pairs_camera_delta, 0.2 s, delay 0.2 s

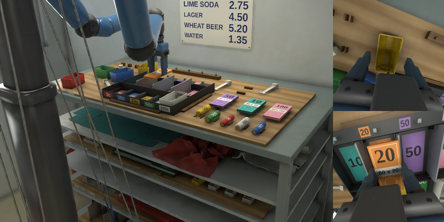R -36 -168 1473, 6 92 39, 79 19 -58, 57. L -95 -260 1706, 13 84 52, 87 15 -46, 78. Base. Camera 514, -5 -92 -39

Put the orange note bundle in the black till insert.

R: position x=-13 y=+7 z=+6 rotation rx=+0.1 ry=-0.1 rz=+0.3 grip=-10 | L: position x=+0 y=+0 z=+0 | base forward=+0 left=+0 turn_left=+0.0
